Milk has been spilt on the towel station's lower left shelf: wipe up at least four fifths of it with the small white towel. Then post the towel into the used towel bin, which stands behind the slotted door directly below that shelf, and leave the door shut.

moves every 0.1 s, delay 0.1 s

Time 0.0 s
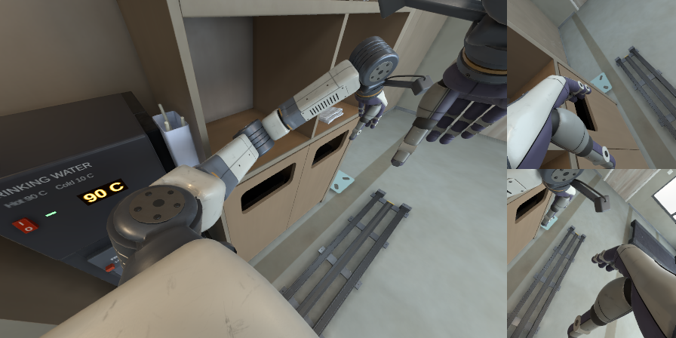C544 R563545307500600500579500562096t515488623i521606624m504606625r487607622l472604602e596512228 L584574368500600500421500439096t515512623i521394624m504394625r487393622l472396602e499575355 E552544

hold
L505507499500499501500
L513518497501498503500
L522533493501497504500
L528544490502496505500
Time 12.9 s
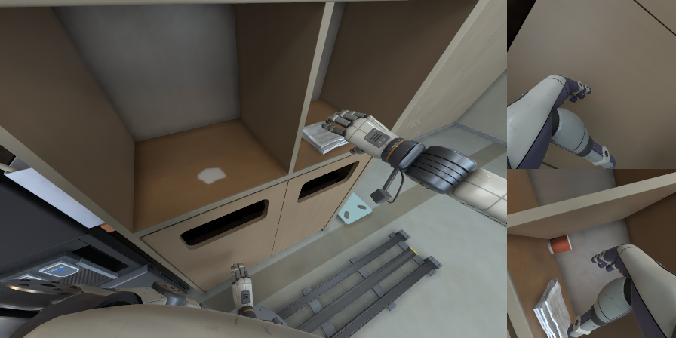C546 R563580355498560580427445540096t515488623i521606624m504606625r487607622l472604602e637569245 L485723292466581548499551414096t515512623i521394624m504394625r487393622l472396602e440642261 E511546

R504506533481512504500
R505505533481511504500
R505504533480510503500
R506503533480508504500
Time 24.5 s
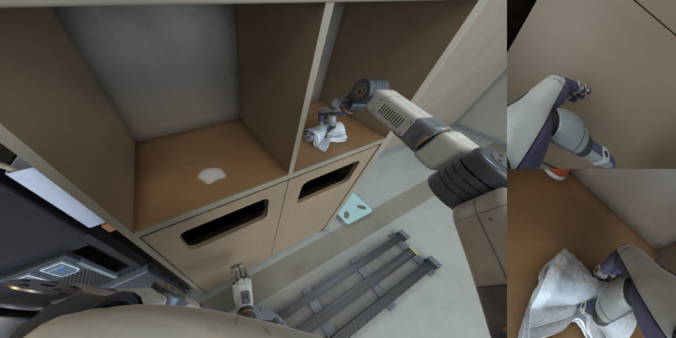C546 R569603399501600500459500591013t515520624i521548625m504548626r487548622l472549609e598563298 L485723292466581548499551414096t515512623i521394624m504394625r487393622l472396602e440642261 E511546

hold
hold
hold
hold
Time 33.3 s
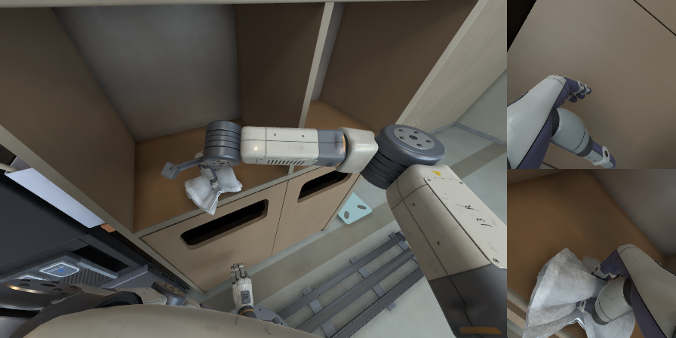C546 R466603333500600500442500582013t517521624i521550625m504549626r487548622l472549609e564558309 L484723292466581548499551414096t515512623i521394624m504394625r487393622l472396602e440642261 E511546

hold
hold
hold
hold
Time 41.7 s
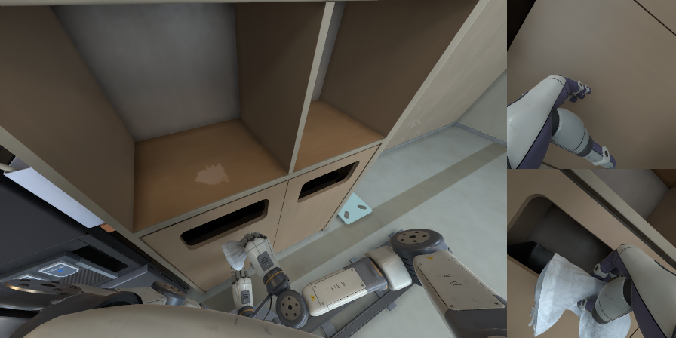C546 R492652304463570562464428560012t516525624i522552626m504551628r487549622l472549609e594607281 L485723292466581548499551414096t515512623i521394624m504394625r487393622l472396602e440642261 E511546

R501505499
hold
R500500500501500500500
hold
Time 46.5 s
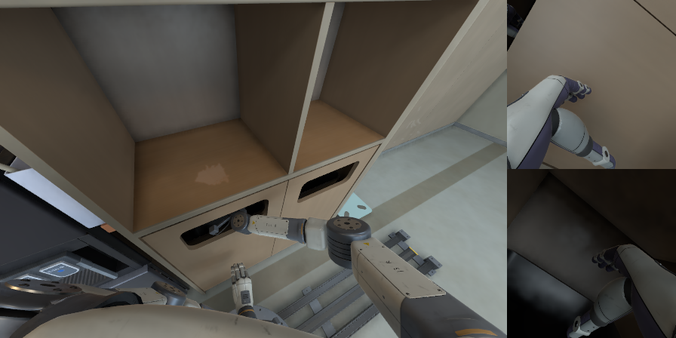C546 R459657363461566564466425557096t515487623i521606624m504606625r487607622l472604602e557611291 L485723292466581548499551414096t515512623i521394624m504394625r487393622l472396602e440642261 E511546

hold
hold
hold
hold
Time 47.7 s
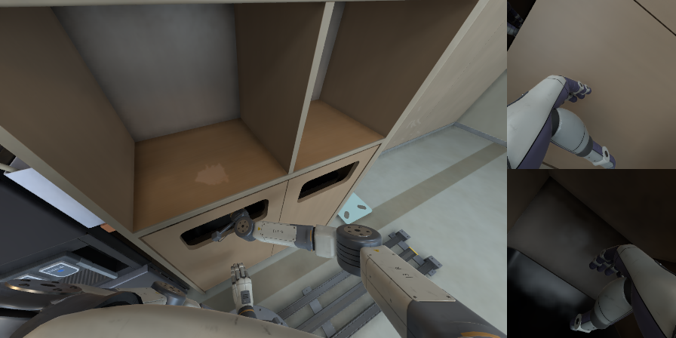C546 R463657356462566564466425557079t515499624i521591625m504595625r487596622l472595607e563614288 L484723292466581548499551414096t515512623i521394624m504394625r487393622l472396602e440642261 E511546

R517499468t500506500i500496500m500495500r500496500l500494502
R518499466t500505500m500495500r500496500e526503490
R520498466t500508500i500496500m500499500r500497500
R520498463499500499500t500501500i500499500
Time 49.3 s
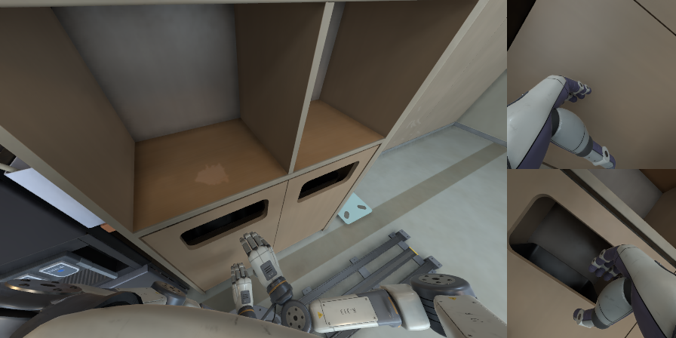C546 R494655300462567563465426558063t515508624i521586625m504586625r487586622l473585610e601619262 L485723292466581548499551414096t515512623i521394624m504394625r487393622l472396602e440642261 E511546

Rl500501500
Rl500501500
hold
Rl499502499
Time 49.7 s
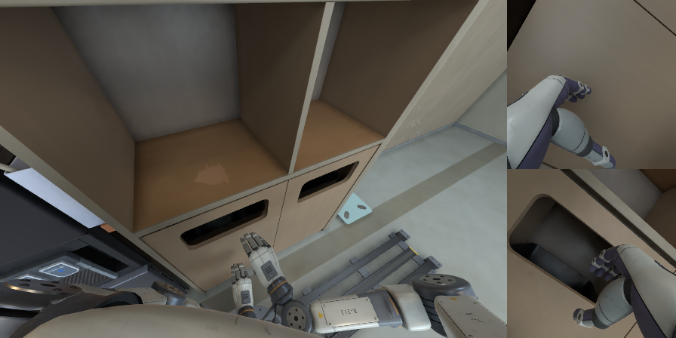C546 R494655300462568563465426558063t515508624i521586625m504586625r487586622l474584611e602619261 L485723292466581548499551414096t515512623i521394624m504394625r487393622l472396602e440642261 E511546

Rl499502499
hold
Rl500501500
Rl499505498
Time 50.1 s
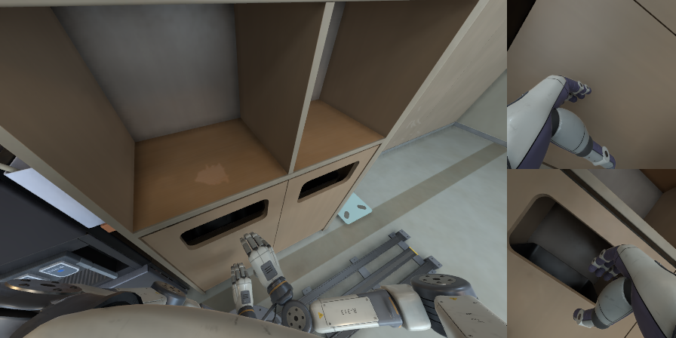C546 R494655300462568563465426558063t515508624i521586625m504586625r487586622l474583611e602619261 L485723292466581548499551414096t515512623i521394624m504394625r487393622l472396602e440642261 E511546

hold
hold
Rl500501500
hold
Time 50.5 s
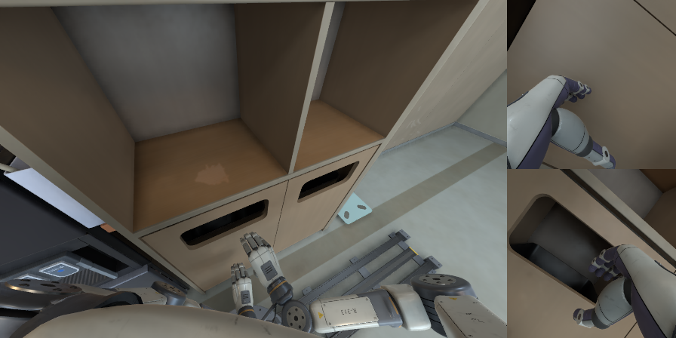C546 R494655300462568563465426558063t515508624i521586625m504586625r487586622l473584611e602619261 L485723292466581548499551414096t515512623i521394624m504394625r487393622l472396602e440642261 E511546

hold
Rl499502499
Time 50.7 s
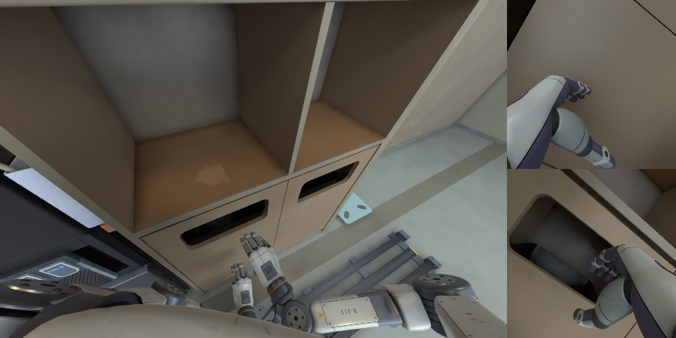C546 R494655300462568563465426558063t515508624i521586625m504586625r487586622l473585610e602619261 L485723292466581548499551414096t515512623i521394624m504394625r487393622l472396602e440642261 E511546

Rl499502499
hold
Rl500501500
Rl500501500
hold
Rl500502499
Rl500502499
hold
Rl500501500
Rl499505498
hold
hold
Rl500501500
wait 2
Rl499502499
Rl499502499
done
